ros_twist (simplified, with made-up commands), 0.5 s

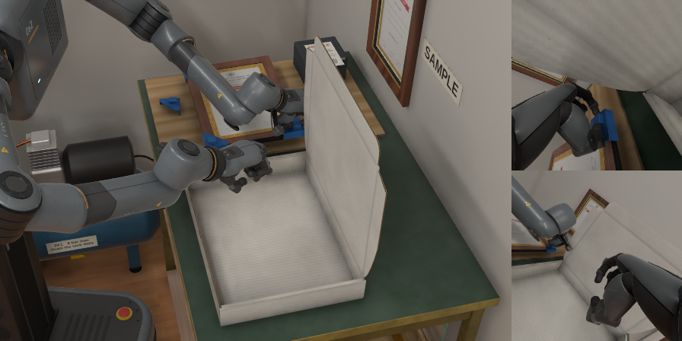R 546 -109 1032, 30 25 -92, 70 61 38, 14, tips 18 25 107, 26 67 109, 6 44 74, -13 41 67. L 621 238 900, -6 35 -93, -84 -52 -14, 7, tips 17 -30 107, 25 -60 109, 6 -45 63, -14 -43 56. Camera 652 -1254 2077, -7 74 -67, 100 9 0

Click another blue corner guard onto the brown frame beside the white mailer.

right_twist: {linear: {x: 0.000, y: 0.001, z: 0.000}, angular: {x: 0.00, y: 0.00, z: 0.00}}
right_gripper: {position: 0.015}
right_thumb: {thumb_x: 0.000, thumb_y: 0.000, thumb_z: 0.000}
right_index: {index_x: 0.000, index_y: 0.000, index_z: 0.000}
right_middle: {middle_x: 0.000, middle_y: 0.000, middle_z: 0.000}
right_ring: {ring_x: 0.000, ring_y: 0.000, ring_z: 0.000}
left_twist: {linear: {x: -0.005, y: 0.004, z: -0.045}, angular: {x: 0.00, y: 0.00, z: 0.00}}
left_gripper: {position: 0.000}
left_thumb: {thumb_x: 0.000, thumb_y: 0.000, thumb_z: 0.000}
left_index: {index_x: 0.000, index_y: 0.000, index_z: 0.000}
left_middle: {middle_x: 0.000, middle_y: 0.000, middle_z: 0.000}
left_ring: {ring_x: 0.000, ring_y: 0.000, ring_z: 0.000}
